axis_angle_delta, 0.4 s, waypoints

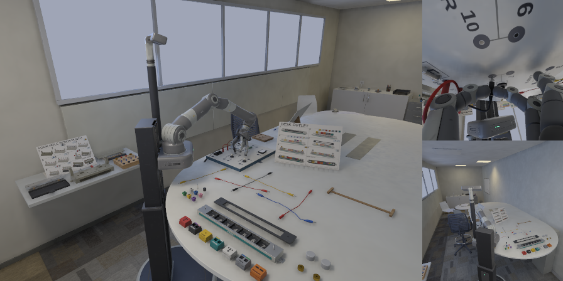R 480 314 56, -49 -44 -75, 51 -84 17, 4, tips 0 -17 159, 30 93 177, 0 10 161, -30 93 177. Base. Camera 197 -1453 798, 5 94 -35, 100 -7 -2

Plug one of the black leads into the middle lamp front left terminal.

position: 0.0 0.0 0.0; gripper: 0.0; thumb: 0.0 0.9 -0.5; index: 0.0 0.1 0.0; middle: 0.0 -1.4 -0.8; ring: 0.0 0.1 -0.1
base: 0.0 0.0 0.0
